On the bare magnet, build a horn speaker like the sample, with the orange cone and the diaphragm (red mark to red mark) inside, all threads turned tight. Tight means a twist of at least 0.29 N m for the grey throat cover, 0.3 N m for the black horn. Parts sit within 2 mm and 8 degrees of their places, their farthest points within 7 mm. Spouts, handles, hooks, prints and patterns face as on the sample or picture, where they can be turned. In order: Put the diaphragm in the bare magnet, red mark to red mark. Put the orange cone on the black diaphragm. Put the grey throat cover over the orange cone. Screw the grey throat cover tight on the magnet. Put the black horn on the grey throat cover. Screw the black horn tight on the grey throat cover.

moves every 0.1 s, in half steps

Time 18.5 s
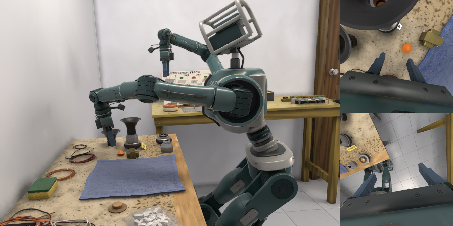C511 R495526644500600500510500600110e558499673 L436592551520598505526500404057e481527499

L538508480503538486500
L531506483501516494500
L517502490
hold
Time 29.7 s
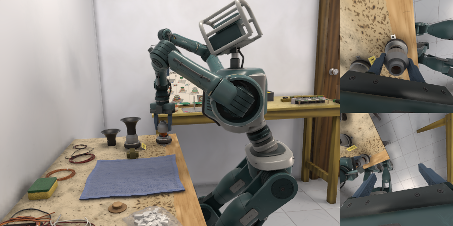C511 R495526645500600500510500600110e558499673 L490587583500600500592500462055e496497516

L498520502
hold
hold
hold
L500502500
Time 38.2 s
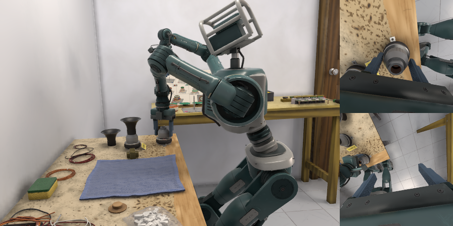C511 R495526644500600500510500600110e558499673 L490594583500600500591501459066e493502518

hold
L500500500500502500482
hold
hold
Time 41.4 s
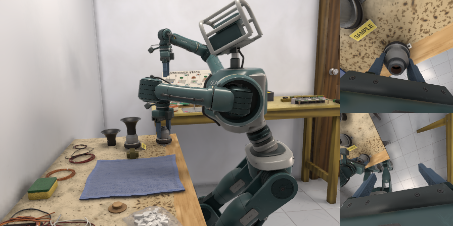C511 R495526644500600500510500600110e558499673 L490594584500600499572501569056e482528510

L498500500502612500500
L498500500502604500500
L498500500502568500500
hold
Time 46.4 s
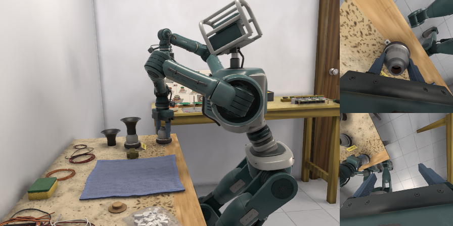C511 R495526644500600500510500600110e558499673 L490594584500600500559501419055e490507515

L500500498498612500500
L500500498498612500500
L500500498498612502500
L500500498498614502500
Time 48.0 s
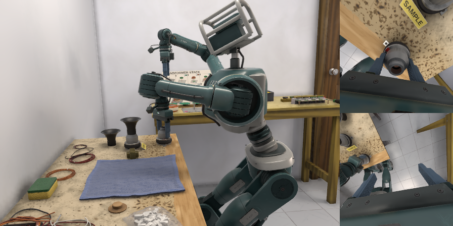C511 R495526645500600499510501600110e558499673 L490594584502600499451502587055e483525511

L498500498502612504500
L498500498502612504500
L498500498502612502500
L498500498502612502500e497506492
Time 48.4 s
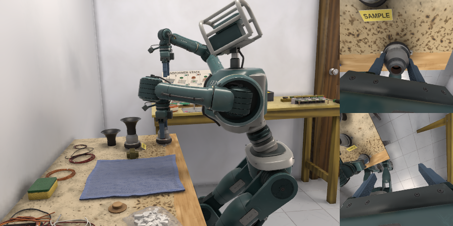C511 R495526645500600500510501600110e558499673 L490594584500600498530501595055e482528511

L498500500502614502500
L498500500502614500500
L498500500502612500500
L498500500502604500500
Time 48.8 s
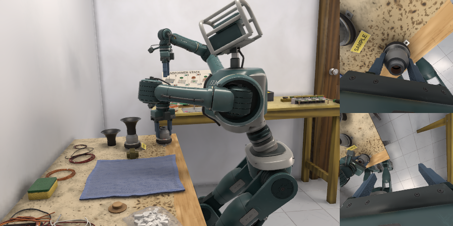C511 R495526644500600500510500600110e558499673 L490594584500600499590501544055e482530510

L498500500502568500500
hold
hold
hold
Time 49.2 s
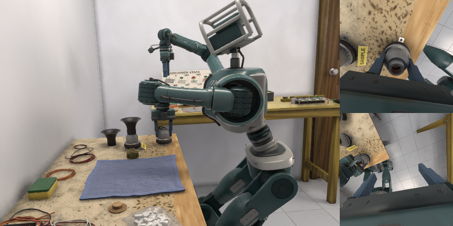C511 R495526644500600500510500600110e558499673 L490594583500600499599500515055e482531510

L500500500502466500511
L500500500502432500500
L500500500502408500500e502486500
L500500500502398500500
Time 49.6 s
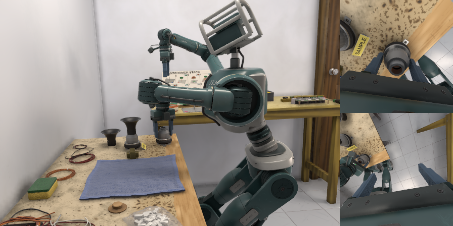C511 R495526644500600500510500600110e558499673 L490594583500600500590501544066e482529510

L500500502502394500500
L500500502502394500500
L500500500502394500500
L500500500502394498500
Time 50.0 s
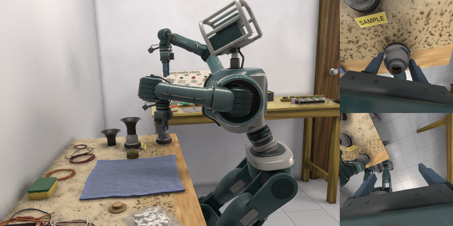C511 R495526644500600500510500600110e558499673 L490594584499600500534500594066e482527510

L500500500502394498500
L500500500500394500500e504480504
L500500500500394500500
L500498500502394500500
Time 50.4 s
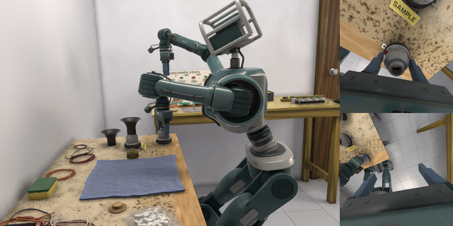C511 R495526644500600500510500600110e558499673 L490594584500600500459500591066e483524511

L500500500502394500500
L500500500500394500500
L500500500500394500500
L500500500502394500500
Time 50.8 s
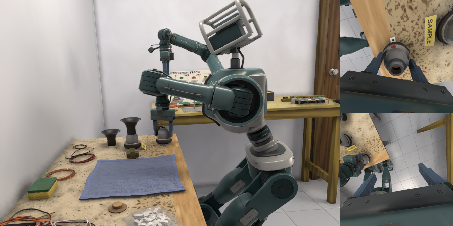C511 R495526644500600500510500600110e558499673 L490594584500600499404500527066e483522511

L500500500502394500500
L500500500502402500500
L500500500500438500500e504486502
L500500500500476500500
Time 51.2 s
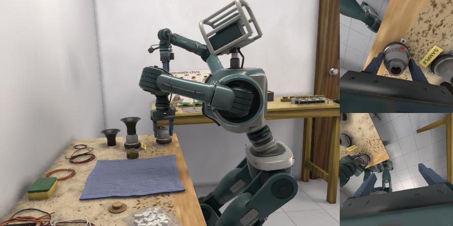C511 R495526644500600500510500600110e558499673 L490594584500600500407500463066e484519512

L500500500
hold
L500500500500500500482
hold
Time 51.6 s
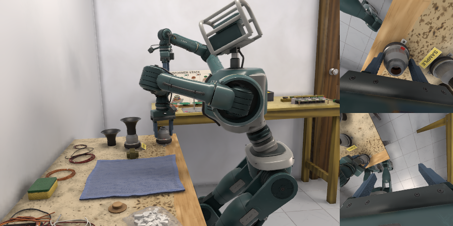C511 R495526644500600500510500600110e558499673 L490594584499600500408499461061e484519512

hold
hold
L498500500500506500500
L498500500500536500500
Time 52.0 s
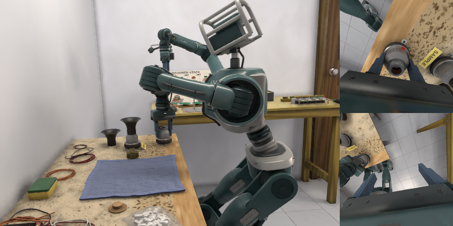C511 R495526644500600500510500600110e558499673 L490594584500600500407500463056e484519512

L498500500500568500504
L498500500498584500500
L498500500498584500500
L498500500498572500500
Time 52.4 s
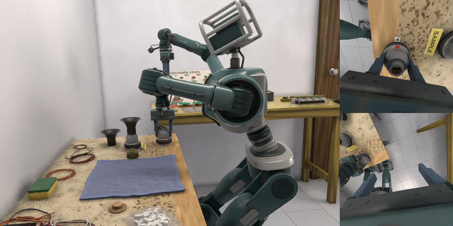C511 R495526644500600500510500600110e558499673 L490594584500600500400500508056e483522511

L500500500498558500500
L500500500498550502500
L500500500498550502500
L500500500498550502500
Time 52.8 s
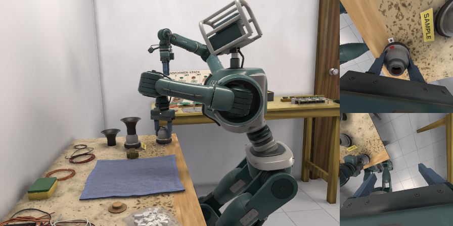C511 R495526644500600500510500600110e558499673 L490594584500600501415500553056e483524510

L500500500498550502500
L500500500498550502500
L500500500498548502500
L500500500498548502500
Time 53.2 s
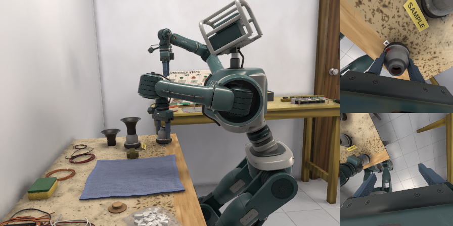C511 R495526644500600500510500600110e558499673 L490594584501600501439500579056e482525510

L500500500498550502500
L500500500498550502500
L500500500498550502500e502494504
L500500500498550504500
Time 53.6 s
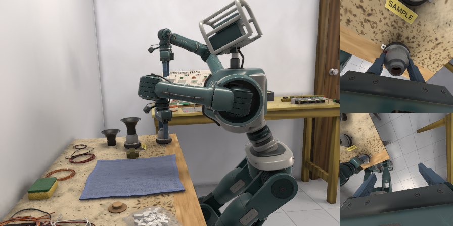C511 R495526644500600500510500600110e558499673 L490595584501600500470500595056e482526510

L500500500498548504500
L500500500498536502500
L500500500500500500500
hold
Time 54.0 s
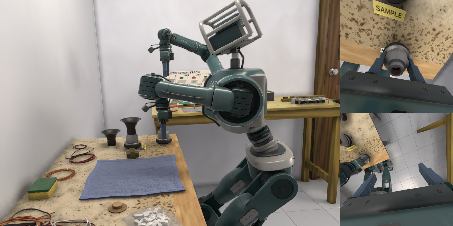C511 R495526644500600500510500600110e558500673 L489594584500600499490501599056e482526510

hold
hold
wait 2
L500500500502506500500
L500500500502514500500
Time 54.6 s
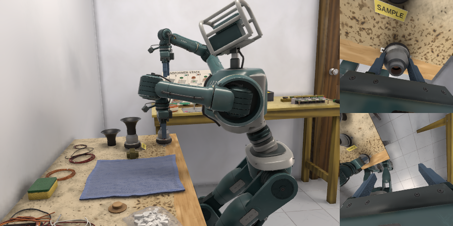C511 R495526645500600500510500600110e558500673 L489594584500600499489501599055e482526510

hold
L502500500502506500500
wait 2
L502500500502506500513
hold
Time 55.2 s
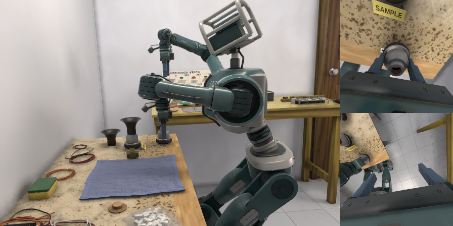C511 R495526644500600500510500600110e558500673 L490595584501600500491500600061e482526510

hold
L498500500
hold
hold
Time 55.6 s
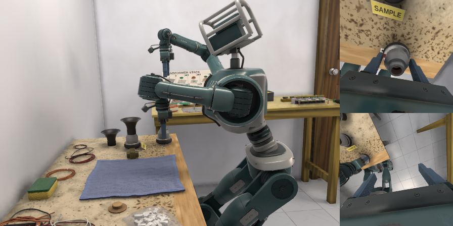C511 R495526644500600500510500600110e558500673 L490594584501600500493500600068e482526510

hold
R491506493e490504501 L500488500
R480512484e476508500 L500472500
R465524469e459506496 L500446500
